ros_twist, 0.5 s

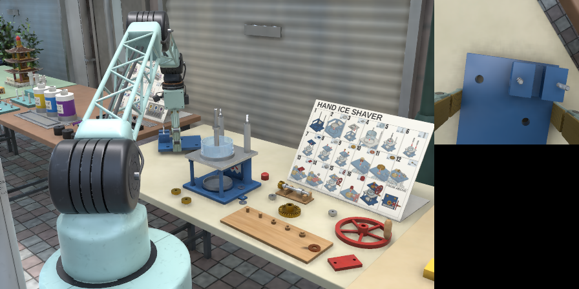R 722 -801 20, -1 0 -100, 76 -65 -1, 149. Base. Camera -679 415 686, 65 -68 -35, -73 -68 -3

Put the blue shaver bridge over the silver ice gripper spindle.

twist: {linear: {x: -0.111, y: 0.038, z: 0.159}, angular: {x: 0.00, y: -0.01, z: 0.43}}
gripper: {position: 0.140}
cmd_vel: {linear: {x: 0.000, y: 0.000}, angular: {z: 0.000}}
